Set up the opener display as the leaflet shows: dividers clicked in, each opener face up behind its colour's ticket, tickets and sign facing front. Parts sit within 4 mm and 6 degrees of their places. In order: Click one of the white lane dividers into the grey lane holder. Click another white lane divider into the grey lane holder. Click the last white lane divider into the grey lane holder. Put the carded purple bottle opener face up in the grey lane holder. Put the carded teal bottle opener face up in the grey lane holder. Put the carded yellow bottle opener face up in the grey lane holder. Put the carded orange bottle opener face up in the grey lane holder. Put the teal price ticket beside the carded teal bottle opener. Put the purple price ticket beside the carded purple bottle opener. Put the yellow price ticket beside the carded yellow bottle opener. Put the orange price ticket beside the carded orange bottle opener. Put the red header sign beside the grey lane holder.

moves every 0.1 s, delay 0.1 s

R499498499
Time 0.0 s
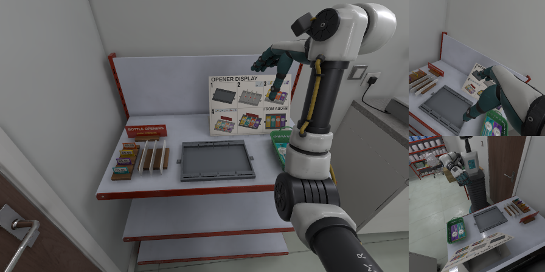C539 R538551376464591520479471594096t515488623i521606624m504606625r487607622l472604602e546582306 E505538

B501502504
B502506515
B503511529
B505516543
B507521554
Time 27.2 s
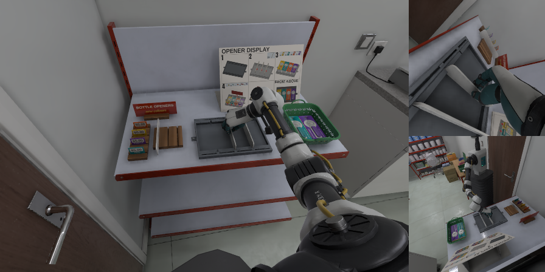C546 R528647403490594533401494487000t515541624i524554625m506555625r490543556l478542551e563603314 E471545

hold
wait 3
R499498499
R499499499
R499501499
R499503498
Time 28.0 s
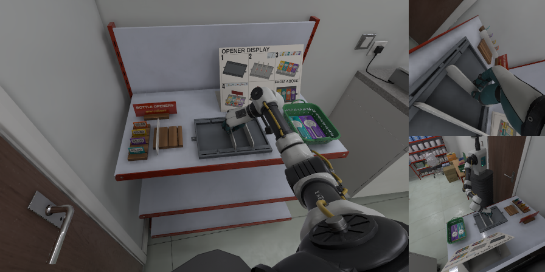C546 R528647403490594533401494487000t515541624i524554625m506555625r490543556l478542551e563603314 E471545

R500505498
R500507499
R500508499
Rt504520492m499490495
hold
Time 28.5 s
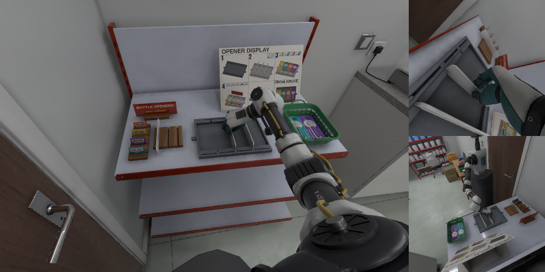C546 R528648403490594534401494487000t514541624i524554625m506554625r490543556l478542551e563603315 E471545

R499505499
R499501499499500499500
R499498499
R499495499
R499494498
hold
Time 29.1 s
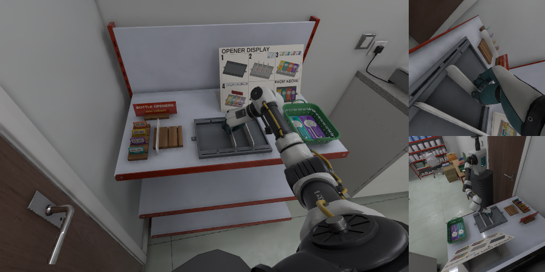C546 R528647402491594533401495487000t515541624i524554625m506555625r490543556l478542551e563603314 E471545

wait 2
Rt501511496i499495498m500495497
R500496498t500501500i499500500m500499500
R500497498t500498500i500502500m500502500
Rt500496500i500504500m500504500
Rt500491500i500509500m500509500r500499502l500499501
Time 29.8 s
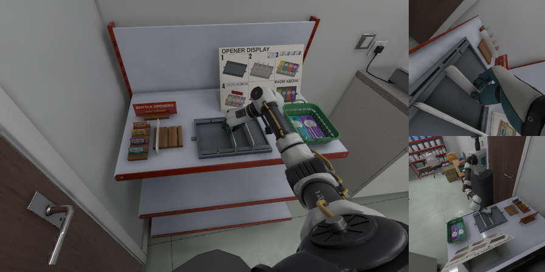C546 R528646403491594533401495487004t515538625i524556625m506557625r490543556l478542551e564603314 E471545

R500499499t500491499i500507500m500507500r501497503l501498504
Rt500495499m500504500r500498506l500499503
Rt500499500r500499504l501498505
Rl500500503
R499494498r500500502l500500503
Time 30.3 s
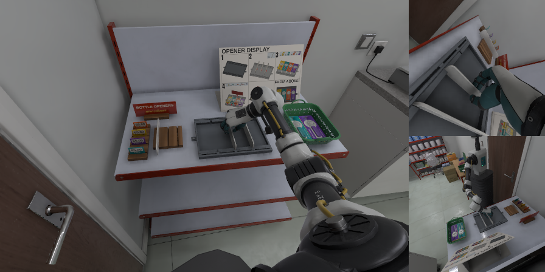C546 R528647403491594533401494487018t515530624i524563625m506563625r490540561l478540556e563603314 E471545

R500486498r500500502l500500502
R492478499r500500502
R478472500499500500500r500500502
R458474501499499500500r500500502l501500501
R442481502498499500500r500500502
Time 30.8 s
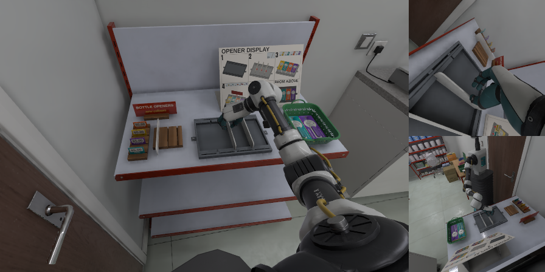C546 R520637403490594532401494487018t515531625i524563625m506563625r490540564l478540559e559602316 E471545

R431489501l501499501
R427492500499499499500
R427493499
R429493498500500498500
R428493497501501498500
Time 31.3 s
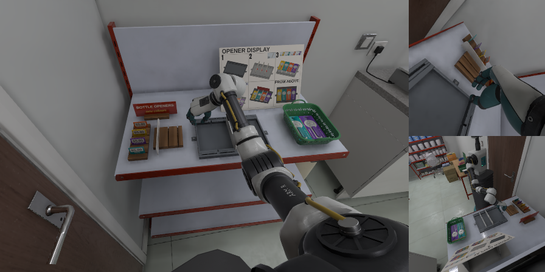C546 R486634404491595530401495486018t515531625i524563625m506563625r490540566l479539560e530603320 E471545

R429493496502501498500
R431493495502501498500
R434494494503501498500
R446496493503501498500
R462499494
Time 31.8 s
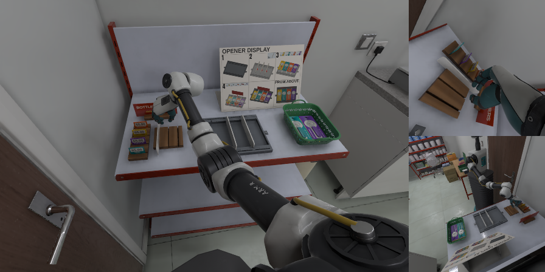C546 R454632402495594533401499487018t515531625i524563625m506563625r490540566l479539560e505597318 E471545

R480500496
R493499498501500500500
hold
hold
hold
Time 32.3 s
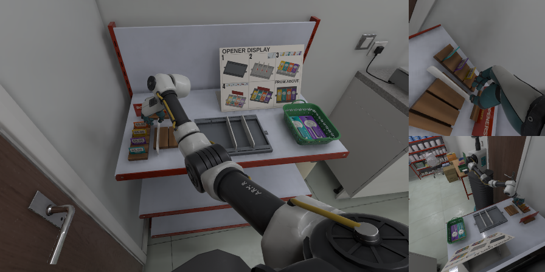C546 R449633402496594534401500488018t515531625i524563625m506563625r490540566l479539560e501595318 E471545

R499507495
R500517492
R501525488
R502525487
R501523490
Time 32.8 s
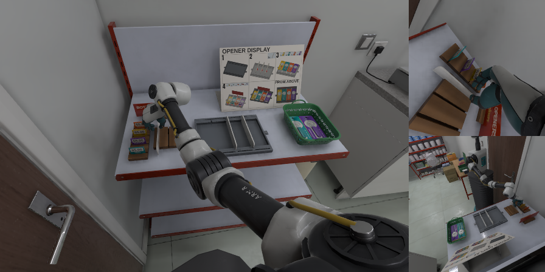C546 R449641398496594534401500488018t515531625i524563625m506563625r490540566l479539560e502600314 E471545

R500517494
R499509497
hold
R500499499
Rt500506500i500496500m500495500
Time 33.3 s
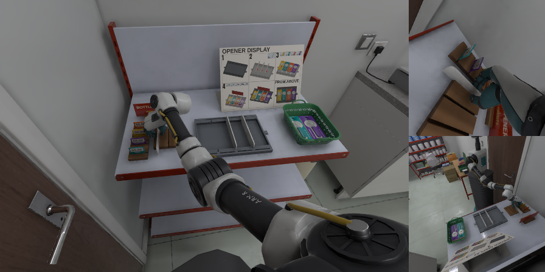C546 R449647397496594534401500488018t515531625i524563625m506563625r490540566l479539560e502602313 E471545

hold
Rt500506500i500496500m500495500
Rt500505500i500496500m500495500
Rt500505500i500496500m500495500
Rt500505500i500496500m500495500
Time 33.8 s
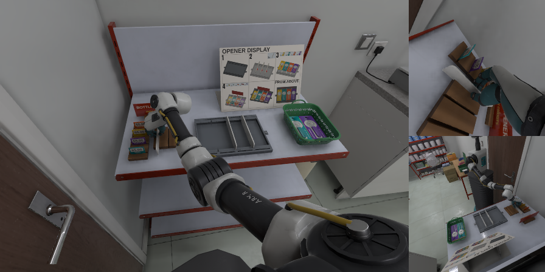C546 R449647397496594534401500488004t515538625i524558625m506556625r490540566l479539560e502602313 E471545

Rt500501499i500495500m500499500
Ri500495500m500500499
Rt500506498i499499499m500497498
Rt501516495i498497498m499493497r500500498l500500498
Rt502523492i498493497m499490496r500500497l500500497
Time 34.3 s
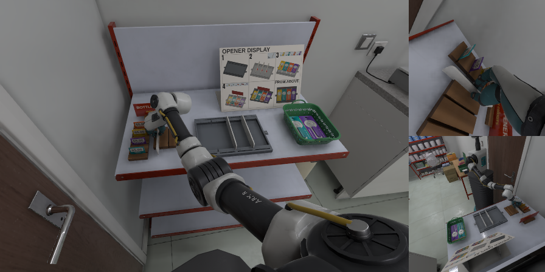C546 R449647397496594534401500488000t515540625i524555625m506555625r490540565l479539559e502602313 E471545

Rt502523491i498490496m499489495l501500497
Rm499488494r500500497l501501497
R499497498r500500497
R499491498l500500498
R502484499r500500497l500500498
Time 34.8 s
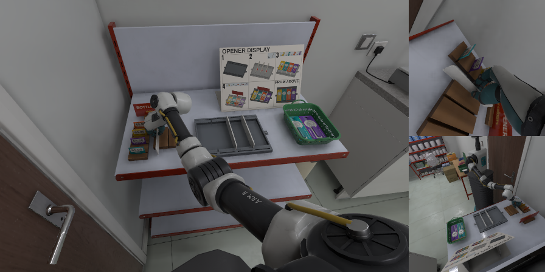C546 R449646397496594534401500488000t515541624i524554625m505555625r490540561l479540555e502602313 E471545

R515479501
R532479504499499501500r500501497l500501498
R550485506498499502500
R561491506498499502500
R567496505498499502500r500501499l500501499
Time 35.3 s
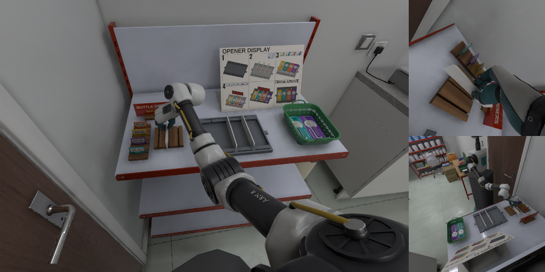C546 R467638400494594532401498487000t515541624i524554625m505554625r490541557l479540552e515606316 E471545

R567497503499499502500
R567498501
R566499499500500502500m500488494r499501499l500501499
R562500498
R554502498501501501500
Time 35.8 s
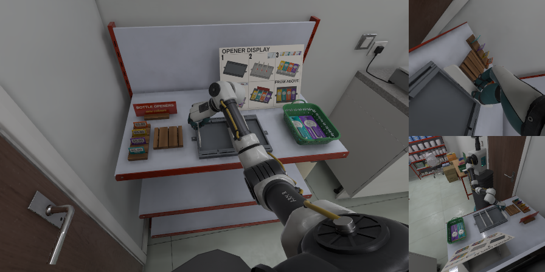C546 R499638400490594532401495486000t515541624i524554625m506554625r490542556l478542551e544608316 E471545

R538505497
R523506497501501501500
R510503498
hold
hold
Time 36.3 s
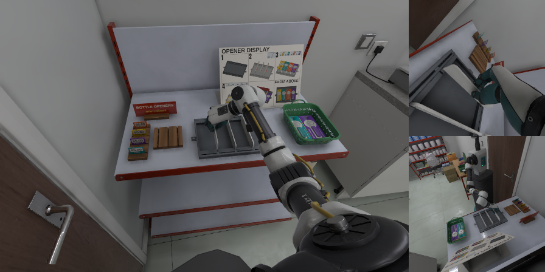C546 R510641400490594533401494487000t515541624i524554625m506554625r490542556l478542551e554607313 E471545

hold
R500499498
R500500499501499499500
R500502499501498499500
R500502499501498499500
R500502499
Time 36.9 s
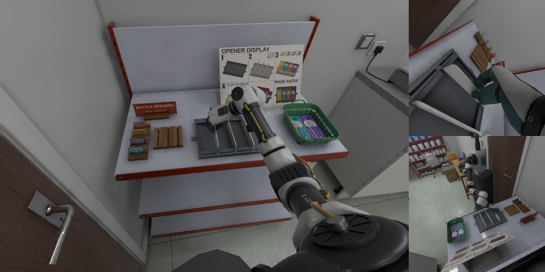C546 R510642400490594534401494486000t515541624i524554625m506554625r490542556l478542551e554608313 E471545

R500502499500499499500
R500502499
R499501499
R498501499
R497501499
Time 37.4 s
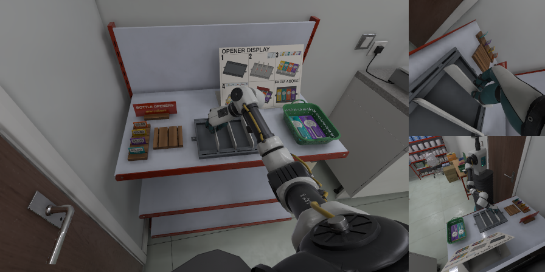C546 R510644400490594533401495484000t515541624i524554625m506554625r490542556l478542551e553608314 E471545

R498501499
R499502499
R500503498
R500503498t502521492m499487493r500501500
R500503498
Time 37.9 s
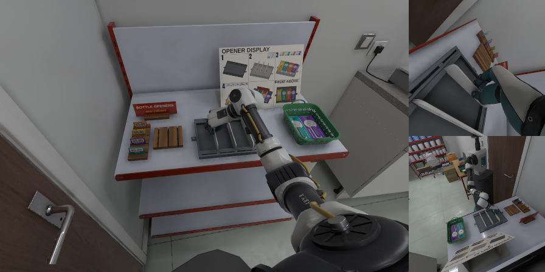C546 R510646400490594534401496484000t515541625i524554625m506554625r490542556l478542551e552608313 E471545

R500503498
R500503498
hold
hold
R499498499
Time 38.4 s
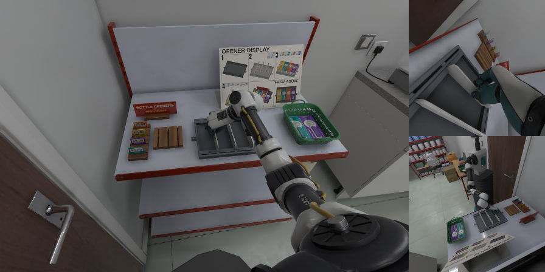C546 R510647400490594534401495484000t514540625i523554625m503553625r490543556l478542551e552608314 E471545

hold
hold
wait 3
R500500499
R500503499
R500505499
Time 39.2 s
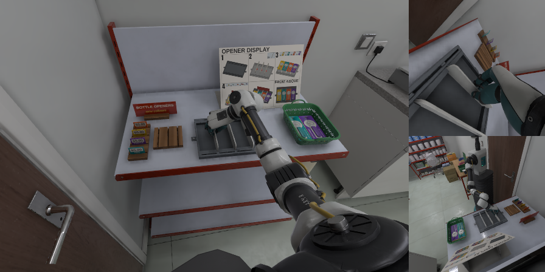C546 R510647400490594534401495484000t514540625i523554625m503553625r490543556l478542551e552608314 E471545

R500507499
R500508499
hold
R500508499
hold
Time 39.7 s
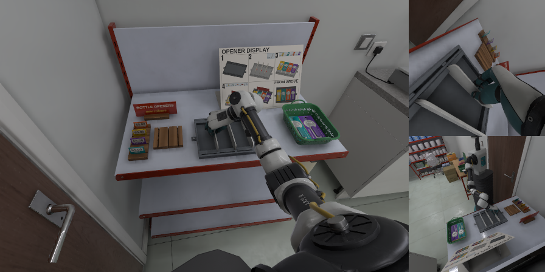C546 R510648401490593534401495484000t514540625i523554625m503553625r490543556l478542551e552609314 E471545

R500504500i498490496m502487493
R500500500
R500497500
R500495499
R500495499
hold
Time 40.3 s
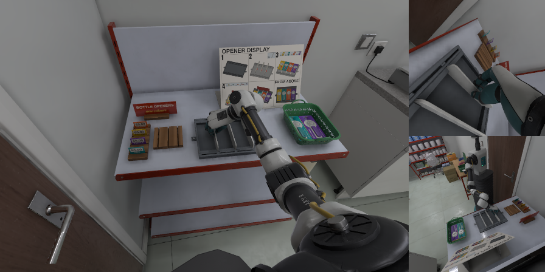C546 R510647400490594533401496484000t515540625i524554625m505554625r490543556l478542551e552608313 E471545

hold
Rt500511496i499495498m500494497
Rt499500500i500499500m500499500
R500497499t500498500i500502500m500502500
R500498499t500496500i500504500m500504500
Rt500490499i501511500m500509499r500499502l500499501
Ri500509500m500509499r500500504l501498505
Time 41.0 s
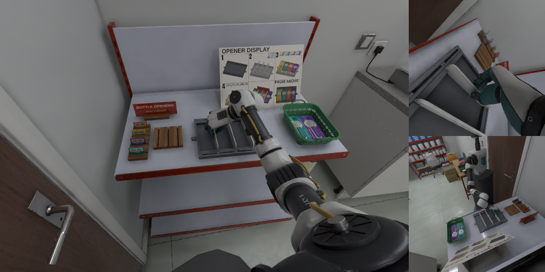C546 R510647401490594534401496484005t515537625i524558625m505557626r490543556l478542551e552608313 E471545

R499499498t500494500i500504500m501505500r500499503l500499503
R499499498t500499500r500498506l501498505
Rr500498505l500500503
R500495498r500499505
R500490498r500500502l500500502
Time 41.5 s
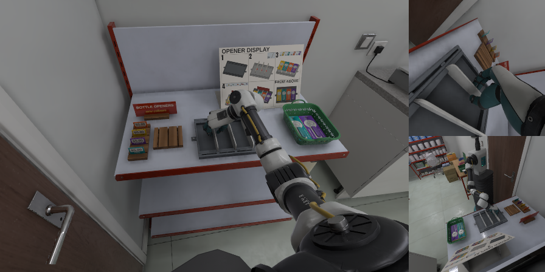C546 R510647400490594534401496484019t515530625i524564625m506564625r490540564l478540557e552608313 E471545

R503481499r500500502
R508472499499500500500
R521471499496501499500l501500501
R539478499491502499500
R550486498488503499500l501499501
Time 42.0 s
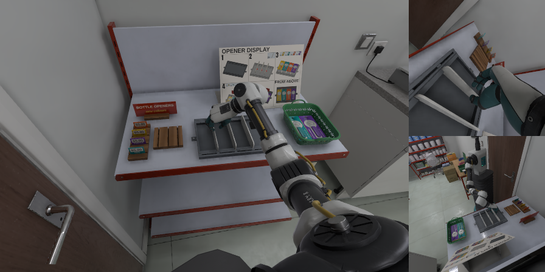C546 R516637400491595530401496485019t515530625i524564625m506564625r490540566l478540559e559603316 E471545

R550490496487504499500
R540491494489504500500
R526492494493504500500
R514495495496503500500
hold
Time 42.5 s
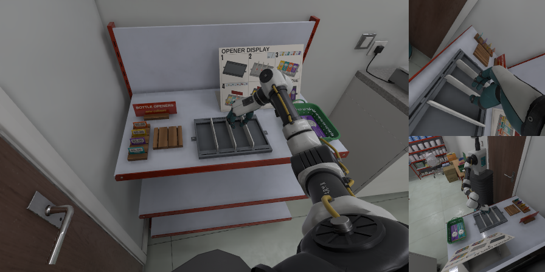C546 R535634398493599514400494492019t515530625i524564625m506564625r490540566l479539560e567596318 E471545

R501498498
hold
hold
R500495499
R500488499e498490502
R500479498e498481501
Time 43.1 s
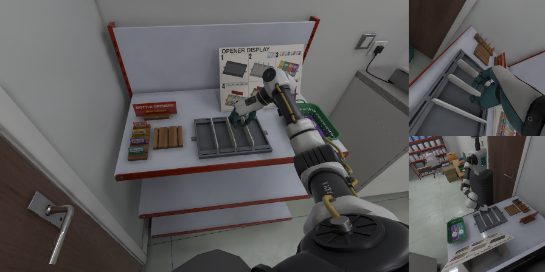C546 R536633398493599513400494493019t515530625i524564625m506564625r490540566l479539560e567595318 E471545

R499472498e498473501
R499470498e497472501
R499473498e497474502
R500476498e497475501
R500481498e497477501
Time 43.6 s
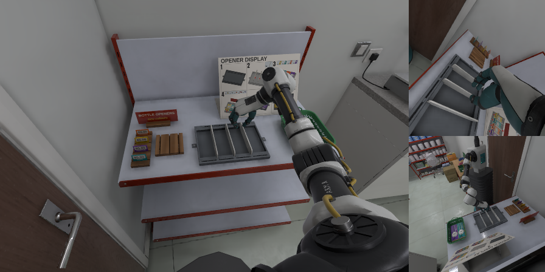C545 R535632400493599513400494493019t515530625i524564625m506564625r490540566l479539560e566594320 E471545

R500488498e496482501
R499495498
hold
hold
hold
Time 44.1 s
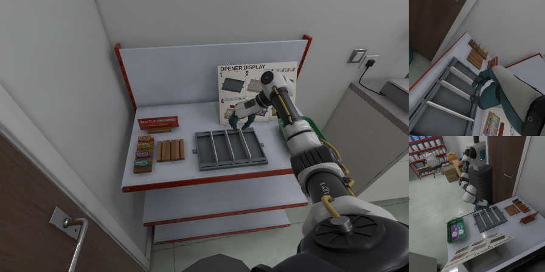C545 R535635400493599513400494493019t515530625i524564625m506564625r490540566l479539560e565596320 E471545

hold
hold
B499497501
B498492502
B497486504
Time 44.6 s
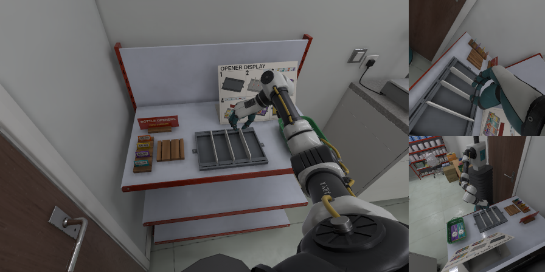C545 R535634400493599513400494493019t515530625i524564625m506564625r490540566l479539560e566596320 E471545

B496480505
B495475507
B494470508
B493466510
B492463511
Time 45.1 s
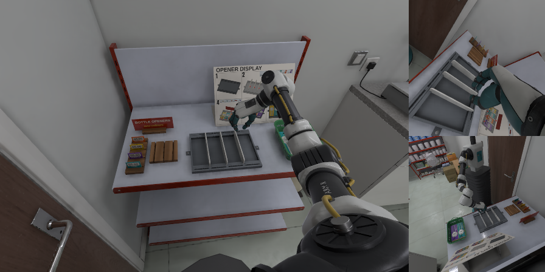C545 R535634400493599513400494493019t515530625i524564625m506564625r490540566l479539560e564595319 E471545

B491460511
B491458511
B491456512
B491456512
B491456512
